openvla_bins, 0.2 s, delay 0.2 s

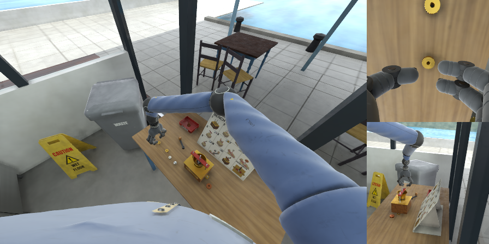R -198 138 1040, -1 64 77, -72 53 -45, 27, tips 0 -25 159, 15 24 160, -15 24 160. Camera 946, 0 -64 -77

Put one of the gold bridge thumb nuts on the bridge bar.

128 139 141 128 128 128 45 128 128 128 128 128 128 128 128 128
